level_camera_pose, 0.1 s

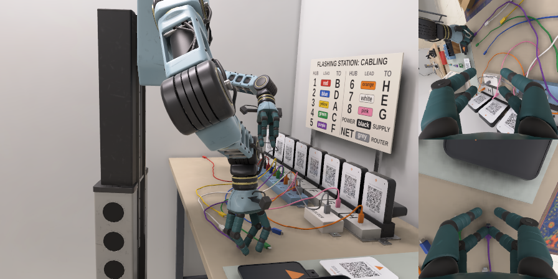R 102 386 763, 8 99 -15, -89 0 -45, 19, tips 19 -18 131, 19 18 131, -19 7 128, -19 -7 128. L 197 193 1110, -2 71 -71, 1 71 71, 39, tips 19 28 131, 19 -28 131, -19 -28 131, -19 28 131. Base. Camera 407, 1 18 98, 100 -3 0
R526596441508599485411500455019t500500500i500500500m500500500r500500500 L549548527498571429501571571039t500500500i500500500m500500500r500500500 B500500500

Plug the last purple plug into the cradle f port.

R526593441508599485411500455019t500500499m500486492r500514492 L549548527498571429501571571044t500502500i500497500m500497500r500503500
